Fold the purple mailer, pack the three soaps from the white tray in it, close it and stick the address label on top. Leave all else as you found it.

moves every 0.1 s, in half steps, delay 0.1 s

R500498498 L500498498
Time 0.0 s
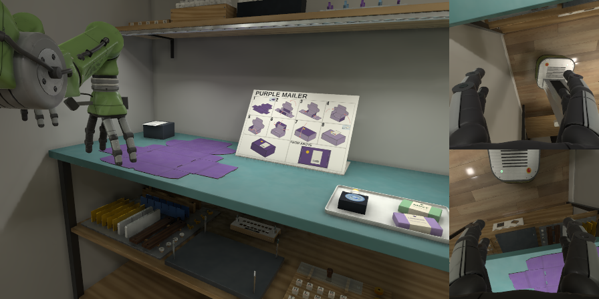C514 R432547419500600500425500566126t518426647i518574647m482574647r482426647e433500343 L361536465500600500575500434126t518574647i518426647m482426647r482574647e360496392

hold
hold
R501500496
L501498496
hold
hold
hold
hold
hold
R500498498
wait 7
R509502502502494498500 L502500498500504500500t500499500i500501500m500501500r500499500
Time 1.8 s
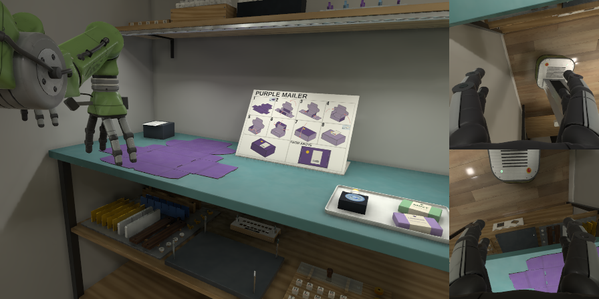C514 R432547419500600500425500566126t518426647i518574647m482574647r482426647e433500343 L361536465500600500575500434126t518574647i518426647m482426647r482574647e360496391

R548518535512458489500t500506500i500494500m500494500r500506500 L514502497500520500500t500494500i500506500m500506500r500494500
R591534569524422477500t500512500i500489500m500489500r500511500 L528506496500536498500t500488500i500512500m500512500r500488500e503494495
R615528583528414468500i500489500m500489500r500511500 L534506495500544498500t500488500i500512500m500512500r500488500e502488491
R622512580531420459500t500509499i500489499m500489499r500511499 L536506495502544498500t500491500i500511500m500511500r500489500
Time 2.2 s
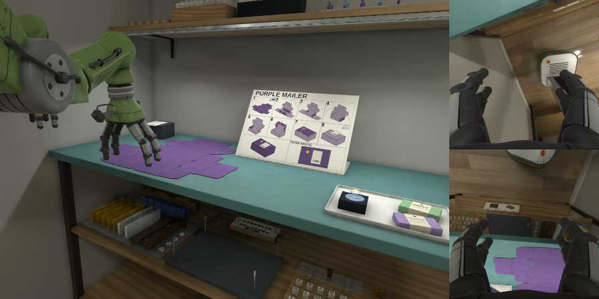C514 R448552432511598516404507526111t518437647i518564647m482564647r482436647e436502346 L366537465501600499558499419111t518563647i518437647m482437647r482563647e360495391

R625494575529426451500t500506500i500489500m500489500r500511500 L533506493502542498500t500494500i500511500m500511500r500489500
R626478571527432444500t500505500i500489500m500489500r500511500 L531506492500542498500t500495500i500511500m500511500r500489500
R625458565525440430500t500506500i500488500m500488500r500512500 L531506492500544498500t500495500i500511500m500511500r500489500
R622438559522450416500t500507500i500489499m500489499r500511499 L531508492500544498500t500494500i500511498m500511498r500489498
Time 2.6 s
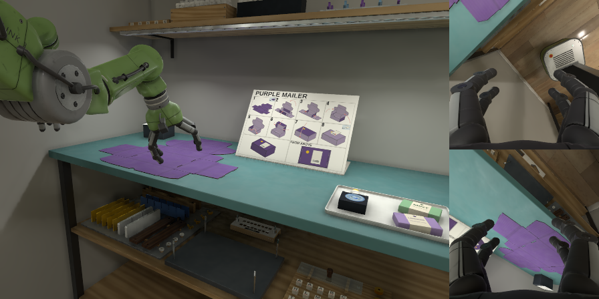C514 R473550447530586541409539485094t518443647i518553647m482553647r482447647e439504346 L372539464501600499533499405093t518557647i518448647m482448647r482552647e361497391

R605412546516466407500t500508500i500489494m500489494r500511494 L531508492502542498500t500493500i500511494m500511494r500489494
R587390536515480401500t500508500i500488488m500488488r500512488 L529506492502542498500t500492500i500512489m500512489r500488489
R568370525512488400500t500508498i500487485m500487485r500513485 L529506492500542498500t500491498i500513486m500513486r500487486
R555360518511490402500t500509495i500489489m500489489r500511489 L531508490500544498500t500491494i500511489m500511489r500489489
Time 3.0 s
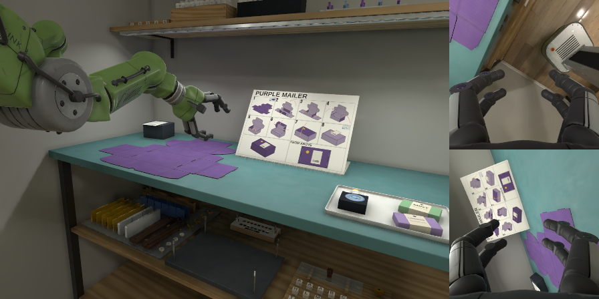C514 R496529458565547559460588474069t518452647i518537639m482537639r482463639e440507345 L379541463502600499500499400069t518548647i518463639m482463639r482537639e361499391

R543360512505488403500t500509491i500490494m500490494r500510494 L531508490502542498500t500491491i500510494m500510494r500490494
R540372504495486405500t500510488i500497498m500497498r500503498 L530506488502542498500t500491489i500502498m500502498r500498498
R543406502480482410500t500511489i500495500m500495500r500505500 L530506488500542498500t500488489i500504499m500504499r500496499
R549442498465480415500t500510492 L532506487500544498500t500490493
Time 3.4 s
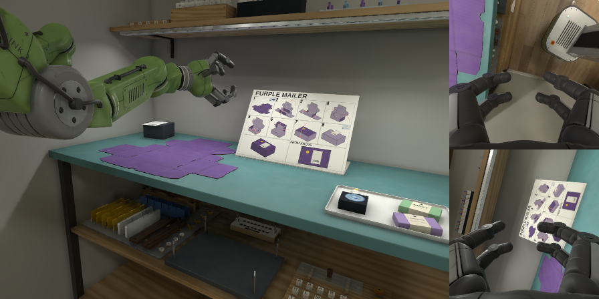C514 R506499461574497567529592472046t518465636i518527630m482527630r482473630e440509344 L386543461503600499468500405047t518536636i518472631m482472631r482528631e362501391

R553476491451478418500t500508496 L532506485502542498500t500492496i500503500m500503500r500497500
R553496481445476419500t500498501i500496498m500496498r500504498e516498487 L530508486502542498500t500502502i500504499m500504499r500496499e502502498
R545502469447474417500t500503500i500500499m500500499r500500499 L528506486502542498500t500494497i500514495m500514495r500486495
R532502457452474416500i500501500m500501500 L527506484502544498500t500498498i500503499m500503499r500497499
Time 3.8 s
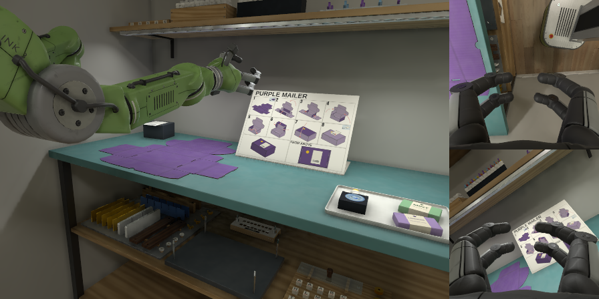C514 R518495459551484585583534456036t518471632i518523630m482523630r482477630e447508339 L394545458504600498436501423034t518528632i518478629m482478629r482522629e363502390

R516506450457474417500r500499501 L527508484502542498500t500491495i500507497m500507497r500493497
R504510448461474416500i500501501m500501501r500499501 L527506484502542498500t500500501i500493503m500493503r500507503
R493536453456474421500 L527508484500542498500
R484568460445474427500 L527508484500544498500
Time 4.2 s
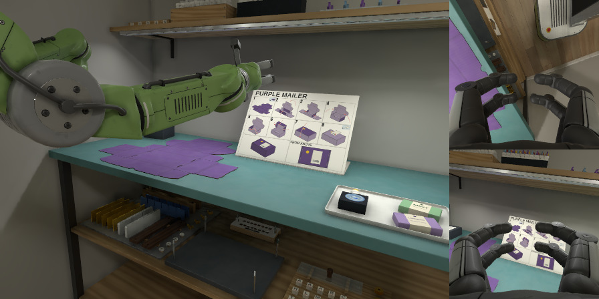C514 R519498450528488595592473470033t518475631i518525631m482525631r482476631e449508334 L399546455504600498417502445026t518522629i518481629m482481629r482519629e364504390

R473608467432474438500 L527508484501542496500
R465634468422476446500 L525506485501542496500
R462642461415478452500 L525508481502542498500r500501500
R462632453416480456500 L525508481502544498500
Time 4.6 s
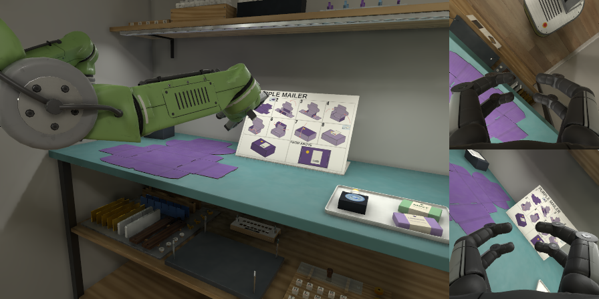C514 R512528441512538592567428521033t518475631i518525631m482525631r482475631e448507330 L406548452505600497402504479033t518525631i518476631m482476631r482524631e364506390

R460618443418476457500 L525506481502542498500
R458602433420470459500 L525506481502542498500
R451576420427454464500 L525508481501542496500
R445554409435438470500 L524508479501542496500
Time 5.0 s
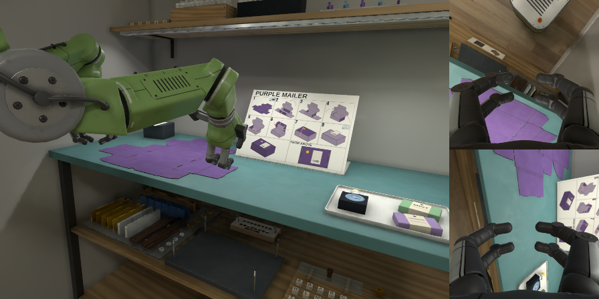C514 R504550428514576564538437567033t518475631i518525631m482525631r482475631e445506330 L411550448505600496400506508033t518525631i518476631m482476631r482525631e365507390

R444536403442426477500 L524506479502542498500e504516501
R445522399447420482500 L522506479502542498500
R449506398453414487500 L522506477502544498500
R452492402458410492500 L524506477501544496500
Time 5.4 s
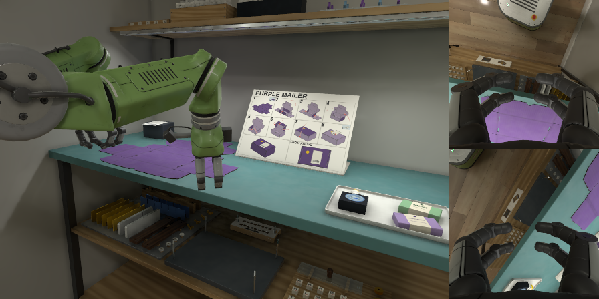C514 R492558405503595531481470593033t518475631i518525631m482525631r482475631e442505326 L417552444506600495408507539033t518525631i518476631m482476631r482525631e366510389

R460478404465408497500 L522508477501542496500
R471470414473414499500 L518506480502538498500
R483478448486446501500 L512504487500524498500
R493490483
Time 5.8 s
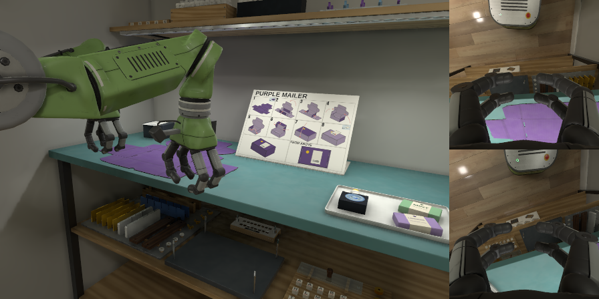C514 R485554384495600507426492567033t518475631i518525631m482525631r482475631e438501322 L422553439506600494425509566033t518525631i518476631m482476631r482525631e367512389

L500500498500500500500
R496500503498500502500
hold
hold
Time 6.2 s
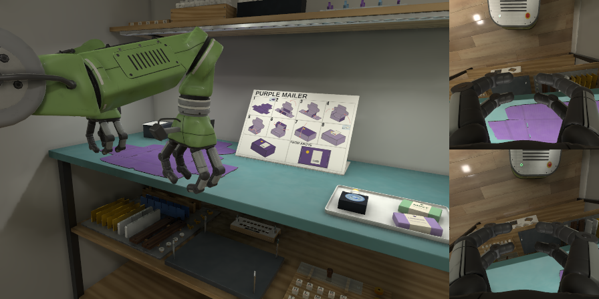C514 R484554384493600506425491566033t518475631i518525631m482525631r482475631e439501322 L422554439506600494425509566033t518525631i518476631m482476631r482525631e367512389

hold
R500498498
L497498496
hold
L498498498
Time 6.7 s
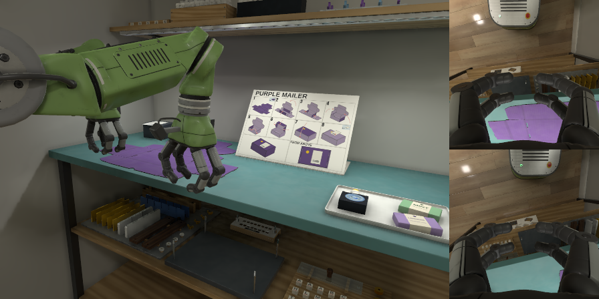C514 R484553384493600506425491566033t518475631i518525631m482525631r482475631e439501323 L422553439506600494425509566033t518525631i518476631m482476631r482525631e366512389

hold
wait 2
B505504502
B513511507
B523518512
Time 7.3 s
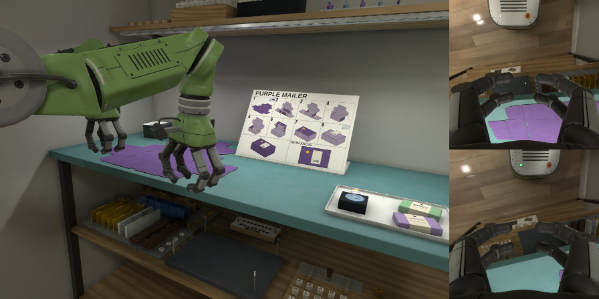C514 R484553385493600506425491566033t518475631i518525631m482525631r482475631e439501324 L421553439506600494425508566033t518525631i518476631m482476631r482525631e366512390

B531525515
B538531519
B544536522
B548539524
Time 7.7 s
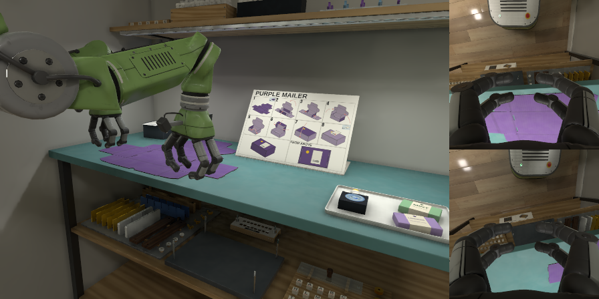C514 R483553405493600506422491562033t518475631i518525631m482525631r482475631e440501342 L417553457507600495422508562033t518525631i518476631m482476631r482525631e364512405

B549541524
B548541525
B547540524
B544536522
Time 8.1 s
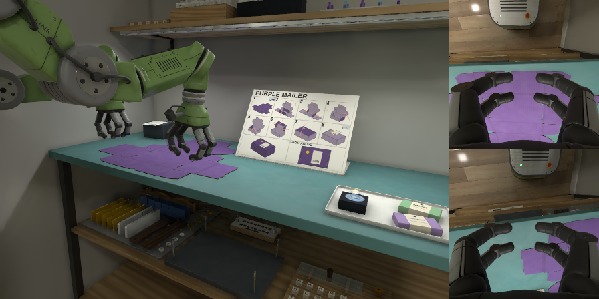C514 R476554446493600505417491555033t518475631i518525631m482525631r482475631e439501382 L407553492507600495417509555033t518525631i518476631m482476631r482525631e358512437

B539532520
B533527517
B525520513
B516513508
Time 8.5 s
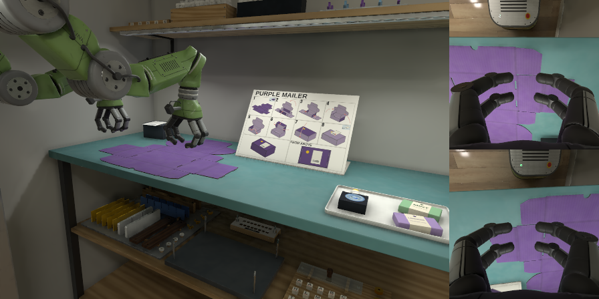C514 R470554470493600504414492551033t518475631i518525631m482525631r482475631e437501400 L398554512507600495414509551033t518525631i518476631m482476631r482525631e354512452

hold
hold
hold
hold
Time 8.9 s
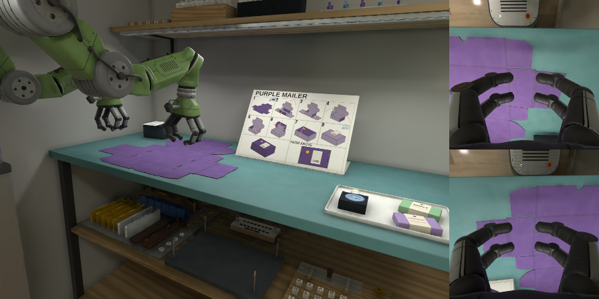C514 R469553476493600504414492550033t518475631i518525631m482525631r482475631e436501406 L396553517508600495414509550033t518525631i518476631m482476631r482525631e352512456

hold
hold
hold
hold
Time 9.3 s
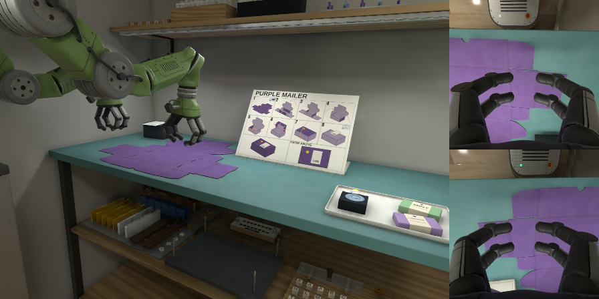C514 R469554476492600504414491550033t518475631i518525631m482525631r482475631e437501406 L397553517507600495414509550033t518525631i518476631m482476631r482525631e352512457

hold
hold
E499500
E484504
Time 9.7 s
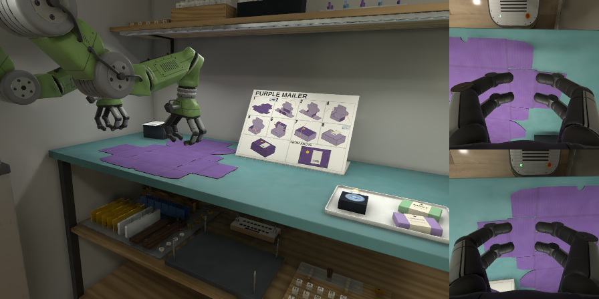C514 R469553476492600504414491550033t518475631i518525631m482525631r482475631e436501406 L396553517507600496414509550033t518525631i518476631m482476631r482525631e352512457

E455510
E424517
E404522
E405522
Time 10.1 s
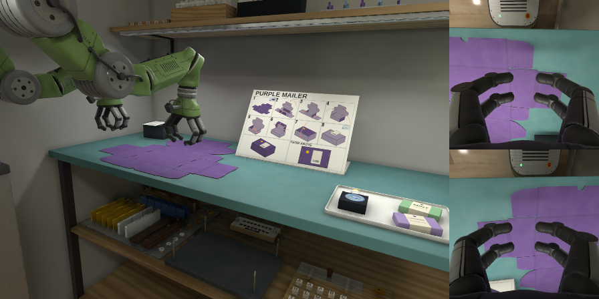C514 R469553476492600504414491550033t518475631i518525631m482525631r482475631e436501406 L396553517507600495414509550033t518525631i518476631m482476631r482525631e352512457

E426517
hold
hold
hold
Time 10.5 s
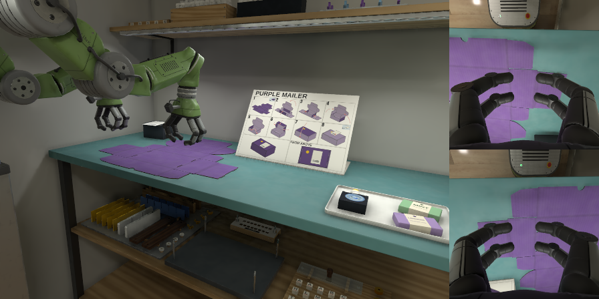C514 R469553475492600504414491550033t518475631i518525631m482525631r482475631e436501406 L396553517507600496414509550033t518525631i518476631m482476631r482525631e352512457

hold
hold
hold
hold
R498526489501500502500 L496526493499500498500
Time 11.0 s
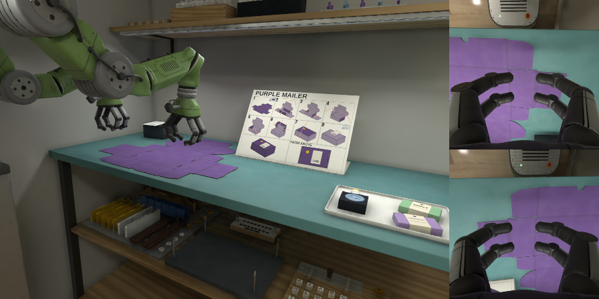C514 R469553476492600504414491550033t518475631i518525631m482525631r482475631e436501406 L396553517507600495414509550033t518525631i518476631m482476631r482525631e352512457

R499554482503500505500 L491554489497500495500
R499564478503500505500 L489564485497500495500
R499562478505500504500 L489564485499500494500
R499564478505500504500 L489562485499500494500
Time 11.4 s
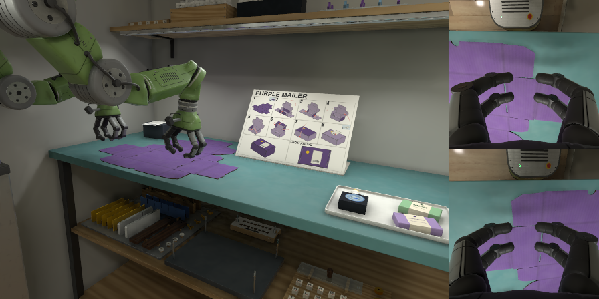C514 R469566472488599506414487550033t518475631i518525631m482525631r482475631e435506403 L395566514511599493414513550033t518525631i518476631m482476631r482525631e349516453

R498560480503500505500 L492560486499500494500
R497544488 L495544491
R500528496 L497528495
R501522497 L499522498500500500500
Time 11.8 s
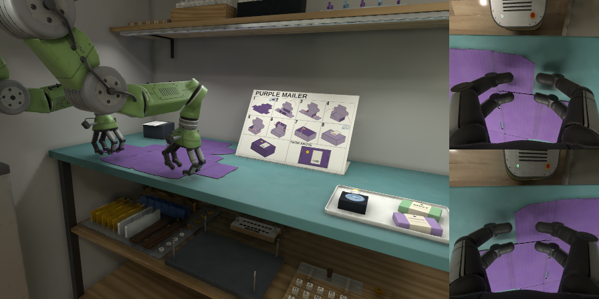C514 R469576469486599508414484549033t518475631i518525631m482525631r482475631e434508401 L394576513514599492415516550033t518525631i518476631m482476631r482525631e348518450

R497518499 L501520497
R490510503 L506510494
R482504506 L514504488
R477504508 L519504485
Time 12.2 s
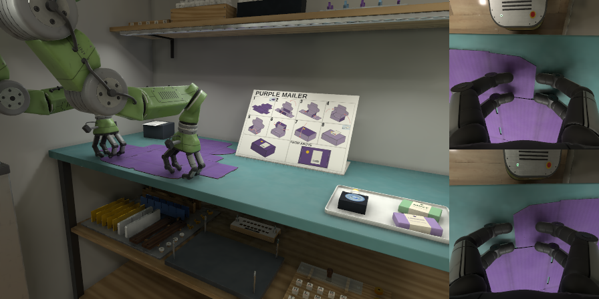C514 R467579470487599508414485549034t518475630i518525631m482525631r482475630e434509401 L395579512513599493415515550033t518525630i518476631m482476631r482525630e348519450

R478504510 L520504486
R482506508 L516506488
R485506506t500506499i500497499m500497499r500505499 L513506490t500500501i500504499m500504499r500494499
R487500505t500509498i500494498m500494498r500510498 L511502491t500498500i500506498m500506498r500491497
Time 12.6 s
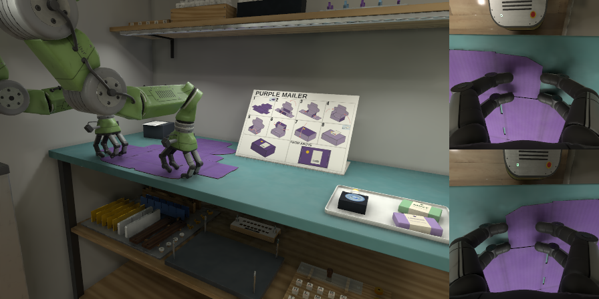C514 R466578471488599507414486549040t518469631i518525631m482525631r482469631e434509401 L397578511512599493414514550040t518531632i518476631m482476631r482531631e348519450

R487494505r500510497 L509494492
R487488505 L509488492
R488482507 L511482491
R483478507 L512478489
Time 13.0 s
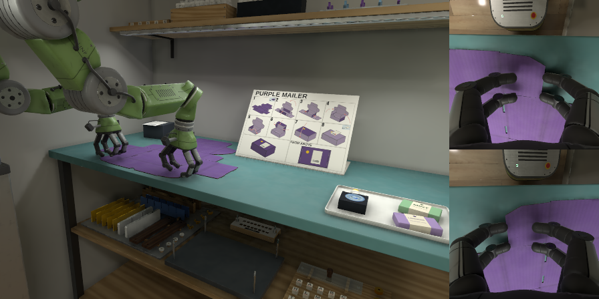C514 R465577471487599507414485549035t518468632i518519629m482519629r482469632e434509401 L397577511512599493414514550038t518535633i518482629m482482629r482535632e348518450

R480474509 L515474487
R476472511505500504500 L523472484496500493500
R471472514508500509500 L529472483494500490500
R464472518508500514500 L534472478492500486500
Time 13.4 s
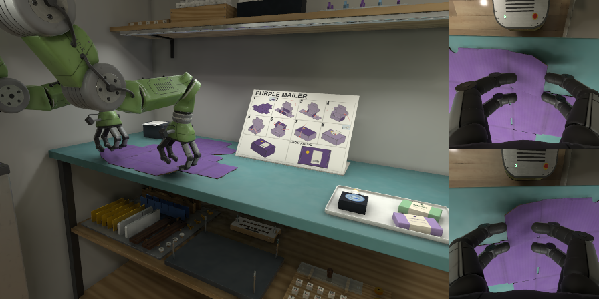C514 R464570472487599508414484549036t518467632i518519629m482519629r482468632e433507401 L399570510514599492414516549041t518539633i518482629m482482629r482538632e348517450

R458478524509500516500 L541476474491500484500
R455490526507500517500 L546486471488502484500
R452500525508500518500 L549498469487502482500
R456508523509500520500t500502503i500499499m500499499 L549510469487500482500t500495501r500489500
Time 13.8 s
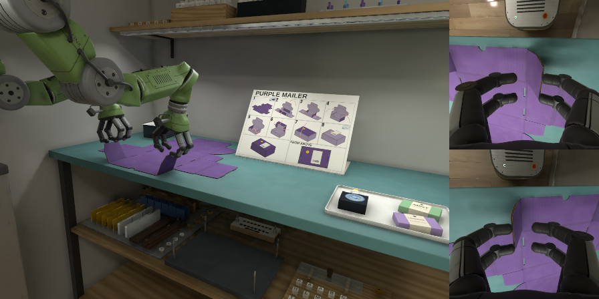C514 R456562476479597513416475548025t518478625i518519629m482519629r482479625e434504401 L405562506522597489416525549032t518530627i518482629m482482629r482529627e349515452

R459512521509500520500t500500504i500498499m500498499r500500503 L546516471487500482500t500499503i500501499m500501499r500493502
R463516519508500518500i500497499m500497499r500500504 L541518474487500482500t500500503i500502499m500502499r500496503
R466508522509500516500t500495503i500506502m500506502r500494504 L536510479490500483500t500498501i500494502m500494502r500507506
R468504516508500514500t500495502r500495503 L528506481492500486500r500508504
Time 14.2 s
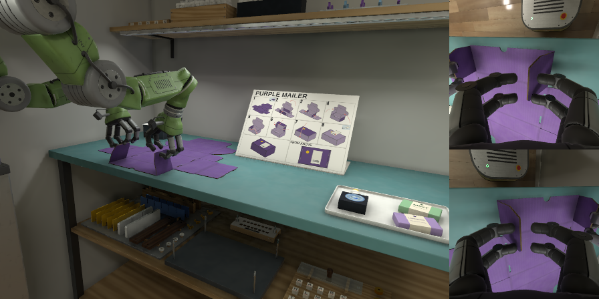C514 R448564481467592519420462546021t518480629i518517628m482517628r482481628e433505401 L415564500533593481420538546027t518525629i518483628m482483628r482519628e349516451

R472508511509500511500r500494502 L521508484492500486500t500500501r500508504
R479520508509500511500t500499500r500496501 L514518488494500485500r500506503
R487530505507500512500r500497501 L510530490495500487500
R492536502r500499500 L508538493496500493500i500499500m500499500r500502501
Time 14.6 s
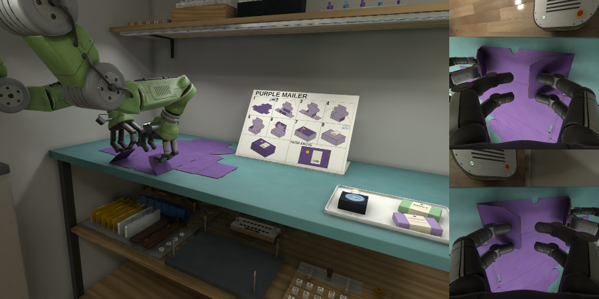C514 R442568484458587524424451543033t518475630i518524630m482524630r482475630e434507401 L420568497543587476425549544033t518525630i518476630m482476630r482527632e348517450

R498530501r500500501 L503530498r500501500
R504482500497500495500 L498482504503500505500
R513430499493500488500r500500501 L493430511507500512500r500500499
R532414503492500482500 L485416530510500517500r500499499
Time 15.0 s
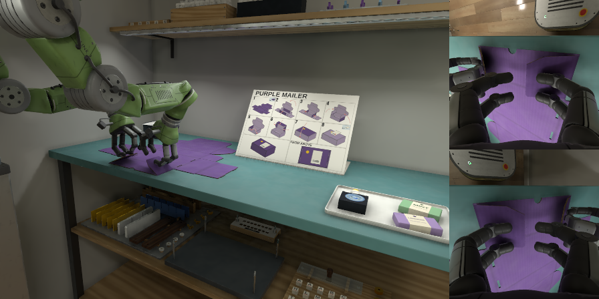C514 R443567485459588523424453544033t518475630i518524630m482524630r482474631e434507401 L420568498541588476424547544033t518525630i518476631m482476631r482528632e348518451

R554428510489500481500r500501500 L482428552511500519500r500498499
R573462527490500483500 L487460577510500517500r500497499e540488558
R584492542491500484500 L495492595509500516500
R588506549490500487500 L499508602508500514500
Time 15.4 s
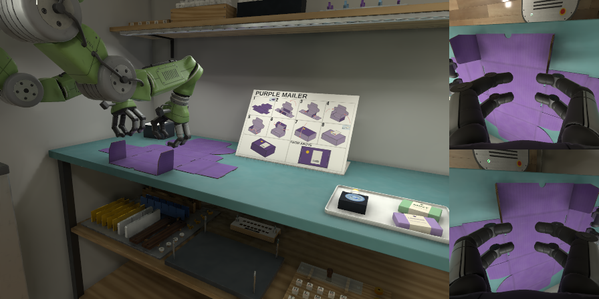C514 R458556490472595516418468547033t518475630i518524630m482524630r482475631e440503412 L417556514528595484418532547034t518525630i518476631m482476631r482525631e357514462

R587508551493500488500 L501508601508500514500
R585510548495500487500 L499508598508500514500
R583508544495500487500 L498508593509500511500
R581514545495500487500 L498514593508500509500
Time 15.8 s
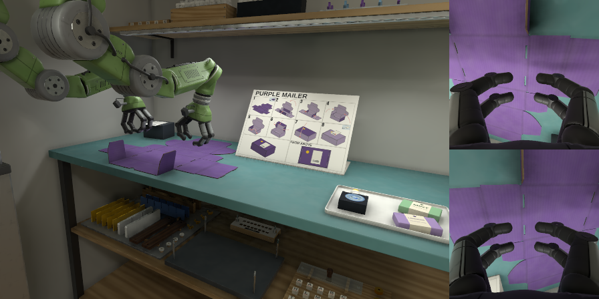C514 R476558500479597511416476548033t518475630i518524630m482524630r482475631e447501424 L417558534520597487416523548034t518525630i518476631m482476631r482525631e363510475

R578524547496500489500 L503524593508500509500
R571538551498500492500 L508538590507500508500
R563544549499502494500 L511544579
R538530529 L506528547
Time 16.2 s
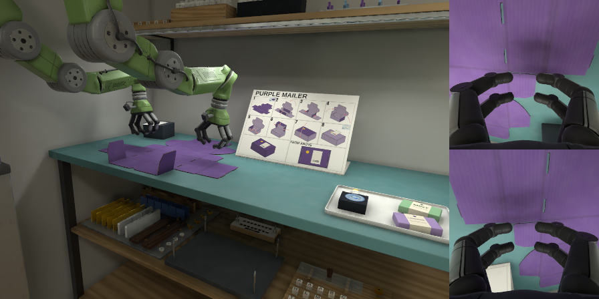C514 R494566512485599507415483549033t518475630i518524630m482524630r482475631e461496443 L418566556513599490415517549034t518525630i518476631m482476631r482525631e372503494

R511510507 L501508513504500500500
hold
hold
hold
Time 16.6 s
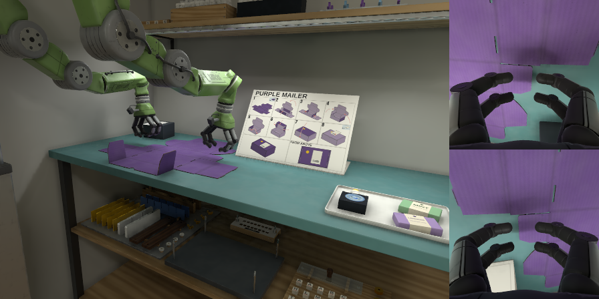C514 R496567513486599508415484550033t518475630i518524630m482524630r482475631e462495444 L418567558513599492415516550034t518525630i518476631m482476631r482525631e372503495

hold
R499502503 L502502503
R499502503 L502504503
hold
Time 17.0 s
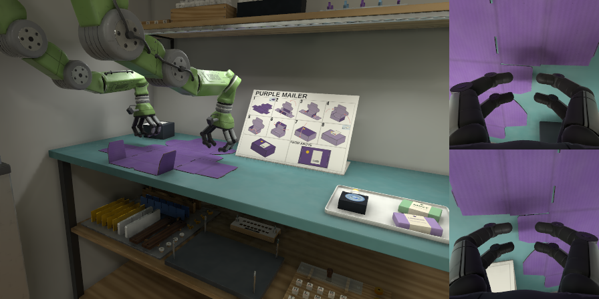C514 R496568514486599508415484550033t518475630i518524630m482524630r482475631e462495444 L419568558514599492415516550034t518525630i518476631m482476631r482525631e373502495

hold
L498496497
hold
R502512499e508486509 L503510501e505480509
